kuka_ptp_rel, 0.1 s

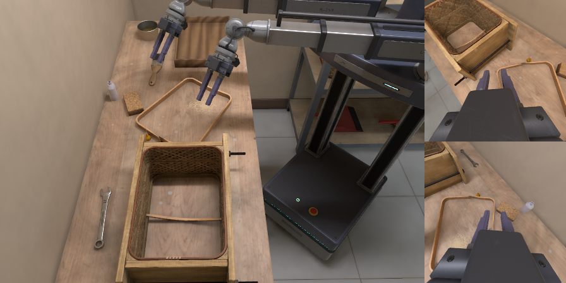R joints 52 95 95 40 -68 -66, 578 -621 218, 71 7 -71, 10 -99 0, 26. L joints -53 127 135 -40 -70 67, 609 -340 214, 68 9 -72, 12 -99 -1, 26. Torso joints 778. Camera 1153 228 966, -45 -44 -78, -70 72 0

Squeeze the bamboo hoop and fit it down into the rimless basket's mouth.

L: PTP_REL {A1 -1.62, A2 0.2, A3 0.2, A4 -1.15, A5 -2.01, A6 2.99}
